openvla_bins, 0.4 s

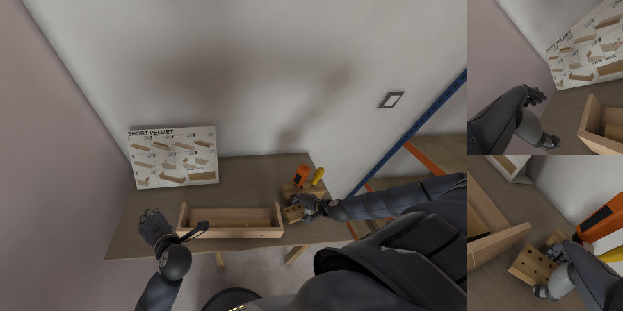R 289 247 751, -3 70 72, -34 -68 65, 55, tips 15 12 124, 21 83 125, 4 83 125, -12 83 122, -27 90 109. L -248 242 588, -30 41 86, 63 76 -14, 81, tips 15 1 124, 21 -95 126, 4 -95 126, -12 -96 122, -28 -96 107. Base. Camera 1603, 0 -69 -72

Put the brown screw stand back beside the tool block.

128 131 134 129 127 125 107 128 128 128 128 128 128 128 128 128 128 128 128 128 128 128 128 128 128 128 128 128 217 128 128 128 128 128 128 128 128 128 128 128 128 128 128 128 128 128 128
